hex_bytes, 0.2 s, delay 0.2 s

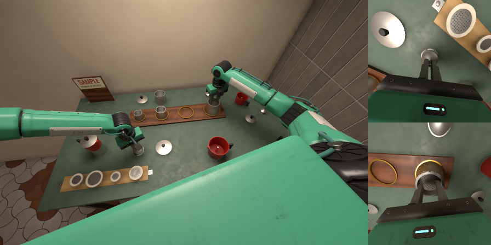R 179 619 585, -1 100 -2, 94 2 35, 32. L -241 658 304, 1 100 0, -84 1 -54, 7. Base. Camera 718, 0 82 57, 100 0 0

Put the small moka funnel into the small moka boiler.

7C07096FA93F8047FCB477FF7BD6AE8B58426ACFFF800800800
